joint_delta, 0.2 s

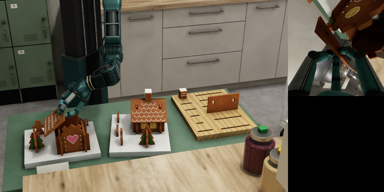R joints 56 22 78 -70 -101 -39, 180 -507 186, -30 -75 -60, 95 -26 -15, 3, tips 0 -7 150, 13 8 153, -6 3 151. Torso joints 811. Base. Camera 1236 -1546 1030, -47 74 -47, 84 53 -1

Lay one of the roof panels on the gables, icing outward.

R505518475516496444509t500514491i472484481m521488483 B500500500
